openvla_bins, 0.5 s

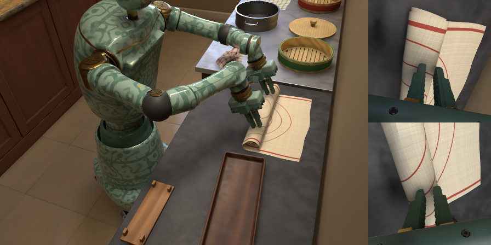R 255 5 1187, 45 78 44, 79 -12 -59, 13. L 339 -125 1327, 46 77 44, 79 -13 -59, 13. Base. Camera 865, -5 -75 -66

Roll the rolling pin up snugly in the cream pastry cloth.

179 156 125 128 128 128 31 180 158 125 128 128 128 31 128 128 128
